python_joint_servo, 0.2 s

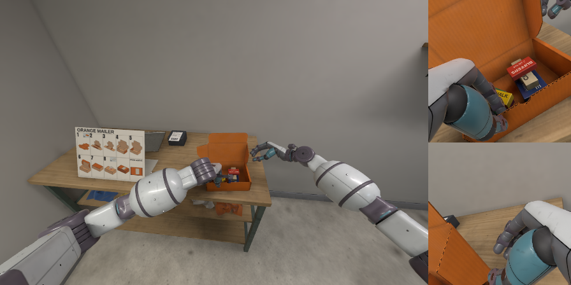R joints 53 46 -46 84 101 -36 18, 784 -173 974, -5 83 -56, 100 7 2, 27, tips 22 34 154, 30 82 155, 6 82 155. L joints 51 34 -57 116 22 -80 66, 625 26 910, 0 -15 -99, -100 0 0, 0, tips 21 -50 153, 29 -68 154, 6 -67 154. Torso joints 541. Base. Head 5 37. Camera 149 7 1534, 80 7 -60, 9 -100 0
right.servo_j([0.924, 0.805, -0.809, 1.474, 1.758, -0.624, 0.318])
right.gripper.move(0.027)
right.move_thumb(0.022, 0.034, 0.154)
right.move_index(0.030, 0.082, 0.155)
right.move_middle(0.006, 0.082, 0.155)
left.servo_j([0.887, 0.601, -1.000, 2.022, 0.377, -1.403, 1.147])
left.gripper.move(0.000)
left.move_thumb(0.021, -0.050, 0.153)
left.move_index(0.029, -0.068, 0.154)
left.move_middle(0.006, -0.067, 0.154)
torso.move(0.541)
base.move(0.000, 0.000, 0.000)
head.move(0.086, 0.644)

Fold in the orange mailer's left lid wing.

right.servo_j([0.946, 0.879, -0.867, 1.583, 1.619, -0.625, 0.407])
right.gripper.move(0.022)
right.move_thumb(0.022, 0.037, 0.153)
right.move_index(0.030, 0.079, 0.154)
right.move_middle(0.006, 0.081, 0.154)
left.servo_j([0.885, 0.601, -1.003, 2.019, 0.377, -1.399, 1.146])
left.move_thumb(0.021, -0.057, 0.151)
left.move_index(0.029, -0.063, 0.153)
left.move_middle(0.006, -0.066, 0.154)
